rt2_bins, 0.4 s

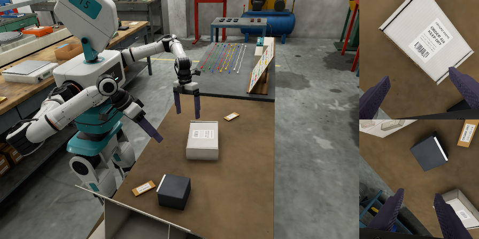R 481 -296 1129, 47 21 -86, -72 65 -23, 60. L 498 77 1003, 8 -13 -99, 90 -41 13, 116. Base. Camera 828 -1009 1700, -28 79 -54, 95 29 -5

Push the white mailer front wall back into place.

0 118 76 131 162 146 85 136 120 128 112 141 122 91 24 128 128 128
